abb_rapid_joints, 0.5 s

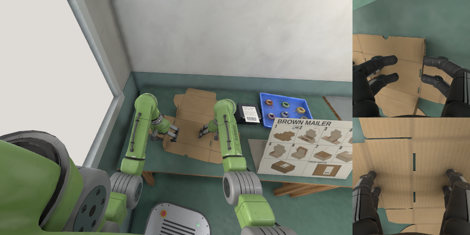R joints -15 9 39 54 44 -125 -31, 546 -76 795, 1 0 -100, 0 100 0, 126, tips 18 -74 147, 18 74 147, -18 74 147, -18 -74 147. L joints 6 -22 60 76 82 -150 -26, 439 156 858, 0 -31 -95, 0 95 -31, 42, tips 18 27 129, 18 -31 130, -18 -31 130, -18 27 128. Torso joints 689. Base. Camera 99 20 1527, 57 16 -80, 26 -96 0
T_ROB_R: MoveAbsJ [-14.6,8.8,38.7,53.6,44.1,-125.5,-31.4], vmax, fine, tool0;
T_ROB_R: g_MoveTo 126.1;
T_ROB_R: Set_thumb [18.3,-74.2,146.9];
T_ROB_R: Set_index [18.4,73.8,146.9];
T_ROB_R: Set_middle [-18.4,73.8,147.3];
T_ROB_R: Set_ring [-18.4,-73.9,146.7];
T_ROB_L: MoveAbsJ [5.5,-22.4,60.1,75.7,81.7,-150.5,-25.7], vmax, fine, tool0;
T_ROB_L: g_MoveTo 41.7;
T_ROB_L: Set_thumb [18.4,26.6,128.7];
T_ROB_L: Set_index [18.4,-31.0,130.4];
T_ROB_L: Set_middle [-18.4,-31.0,130.4];
T_ROB_L: Set_ring [-18.4,26.6,128.5];
Set_torso [688.9];
Set_base [0.0,0.0,0.0];

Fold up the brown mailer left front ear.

T_ROB_R: MoveAbsJ [-14.6,8.9,37.1,53.4,43.0,-123.6,-32.4], vmax, fine, tool0;
T_ROB_R: g_MoveTo 117.1;
T_ROB_R: Set_thumb [18.2,-65.7,150.0];
T_ROB_R: Set_index [18.4,65.2,149.3];
T_ROB_R: Set_middle [-18.4,71.8,147.3];
T_ROB_R: Set_ring [-18.4,-69.2,148.5];
T_ROB_L: MoveAbsJ [-1.0,-20.8,54.7,77.3,76.5,-141.8,-26.3], vmax, fine, tool0;
T_ROB_L: g_MoveTo 26.3;
T_ROB_L: Set_thumb [18.4,20.5,128.2];
T_ROB_L: Set_index [18.4,-17.5,126.3];
T_ROB_L: Set_middle [-18.4,-17.5,126.3];
T_ROB_L: Set_ring [-18.4,14.8,126.3];
Set_torso [687.4];
Set_base [-0.1,-0.1,0.0];
